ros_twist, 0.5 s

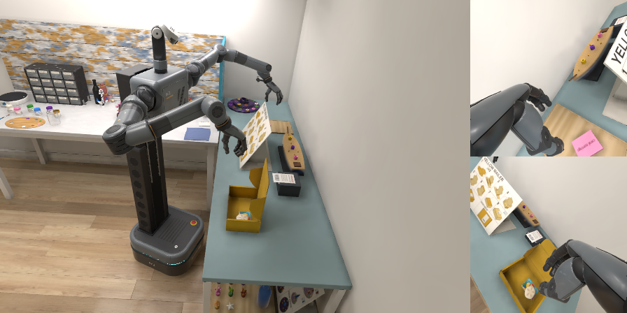R 538 -220 1213, -7 -6 -100, 76 65 -9, 21, tips 17 28 124, 25 65 125, 6 65 124, -14 66 121. L 462 699 1080, 0 -2 -100, -100 8 -1, 66, tips 17 -6 123, 27 -88 125, 6 -88 125, -16 -88 121. Base. Camera 885 -1121 1838, -29 78 -56, 92 39 7

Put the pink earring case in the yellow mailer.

right_twist: {linear: {x: 0.000, y: 0.000, z: 0.000}, angular: {x: 0.00, y: 0.00, z: 0.00}}
right_gripper: {position: 0.020}
right_thumb: {thumb_x: 0.000, thumb_y: 0.000, thumb_z: 0.000}
right_index: {index_x: 0.000, index_y: 0.000, index_z: 0.000}
right_middle: {middle_x: 0.000, middle_y: 0.000, middle_z: 0.000}
right_ring: {ring_x: 0.000, ring_y: 0.000, ring_z: 0.000}
left_twist: {linear: {x: -0.025, y: -0.009, z: -0.193}, angular: {x: 0.00, y: 0.00, z: 0.00}}
left_gripper: {position: 0.066}
left_thumb: {thumb_x: 0.000, thumb_y: 0.000, thumb_z: 0.000}
left_index: {index_x: 0.000, index_y: 0.000, index_z: 0.000}
left_middle: {middle_x: 0.000, middle_y: 0.000, middle_z: 0.000}
left_ring: {ring_x: 0.000, ring_y: 0.000, ring_z: 0.000}
cmd_vel: {linear: {x: 0.000, y: 0.000}, angular: {z: 0.000}}
